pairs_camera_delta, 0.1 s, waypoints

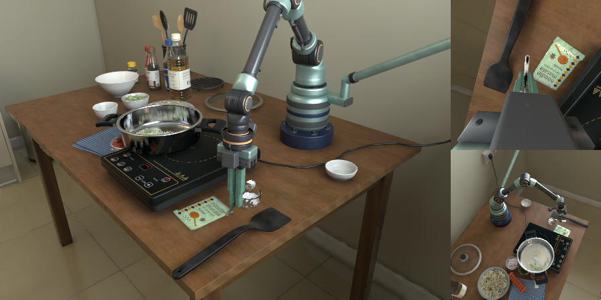R 24 116 885, -2 92 38, -87 -20 46, 7. Camera 556, -3 -89 -45

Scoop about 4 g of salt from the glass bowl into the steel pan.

position x=-40 y=-41 z=+22 rotation rx=+0.1 ry=+5.5 rz=+2.9 grip=-7
